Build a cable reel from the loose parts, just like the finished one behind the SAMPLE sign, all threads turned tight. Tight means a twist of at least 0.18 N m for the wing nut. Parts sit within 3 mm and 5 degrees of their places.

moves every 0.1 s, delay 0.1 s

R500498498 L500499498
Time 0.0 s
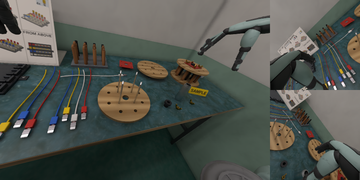C539 R565507316500600500446500584080t513490603i518589604m503590605e619502250 L463511279500600500554500416081t513510603i518411604m503410605e417487217 E465520

R500499499
R499499499 L499499499
Re501497502 Le498500502
hold
Re504494502 L500499498e498497501
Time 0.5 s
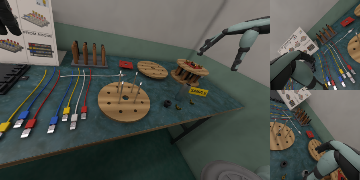C539 R565508317500600500446500584080t513490603i518589604m503590605e619503250 L463511279500600500554500416081t513510603i518411604m503410605e417487217 E465520

Re505493502 Le497496501
R500499499e506491501 Le498495501
Re506491502 Le497496502
Re506490502 Le497495501
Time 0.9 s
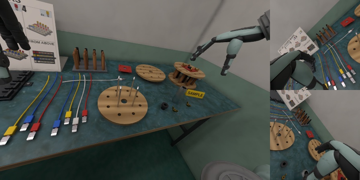C538 R563514320500600500446500584080t513490603i518589604m503590605e619505253 L461517281500600500554500416081t513510603i518411604m503410605e415490219 E465520

Re506489501 Le498494501
Re506488501 Le498494501
Re507486501 Le498493500
Re507484501 L499500499e498492500
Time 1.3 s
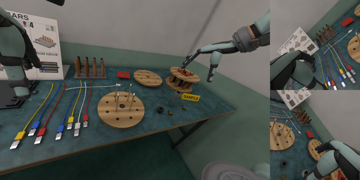C536 R560522324500600500445500584080t513490603i518589604m503590605e619509257 L458525285500600500555500416081t513510603i518411604m503410605e412495222 E465520

Re507483501 Le498492500
Re507482501 Le498492500
Re507481501 Le499491500
Re506480501 Le499491500
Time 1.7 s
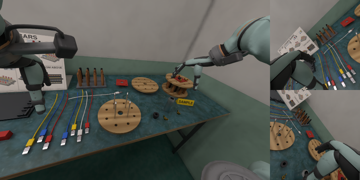C534 R556532330500600500444500583080t513490603i518589604m503590605e619512262 L455535290500600500555500417081t513510603i518411604m503410605e408501225 E465520

Re506480501 Le499491500
Re506480502 Le500491499
Re505479502 Le500491499
Re504479502 Le500492500
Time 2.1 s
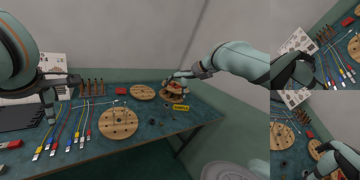C531 R551546337500600500444500583080t513490603i518589604m503590605e618517269 L450550296500600500556500417081t513510603i518411604m503410605e403510231 E465520

Re504480503 Le501493500
Re504480503 L500499498e501492499
Re503480503 Le501492499
R500499498e503481504 Le501493499
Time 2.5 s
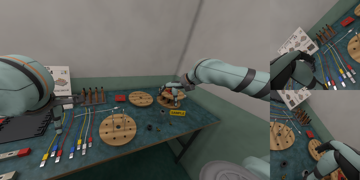C529 R546558343500600500443500582080t513490603i518589604m503590605e616520276 L446561301500600499557500418081t513510603i518411604m503410605e400517235 E465520

Re503481505 Le501494499
Re502479505 Le501493499
Re502480506 Le502493499
Re502481506 Le502493499
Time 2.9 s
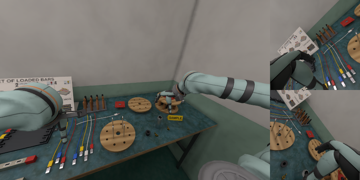C527 R543569348500600500443500582080t513490603i518589604m503590605e614522282 L442572306500600500557500418081t513510603i518411604m503410605e397525239 E465520

Re501481506 Le502493499
Re501482506 Le502493499
Re501483507 Le502493499
R500497499e500483507 Le502493499
